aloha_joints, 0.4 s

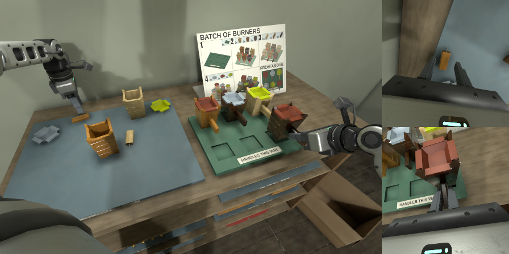R joints 39 25 -36 86 53 -60 -15, 590 -95 933, 51 52 -69, 71 -71 -1, 13. L joints 93 69 -121 42 -68 73 114, 398 653 924, 0 0 -100, -57 -82 0, 46. Torso joints 463. Base. Head 26 45. Camera 113 36 1339, 63 32 -71, 45 -90 0
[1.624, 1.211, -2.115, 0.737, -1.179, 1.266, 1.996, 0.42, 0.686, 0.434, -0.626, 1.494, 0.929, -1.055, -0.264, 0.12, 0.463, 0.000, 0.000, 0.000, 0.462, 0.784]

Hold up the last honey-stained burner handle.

[1.617, 1.212, -2.113, 0.736, -1.175, 1.252, 2.001, 0.42, 0.685, 0.433, -0.625, 1.493, 0.930, -1.053, -0.266, 0.00, 0.463, 0.000, 0.000, 0.000, 0.461, 0.784]
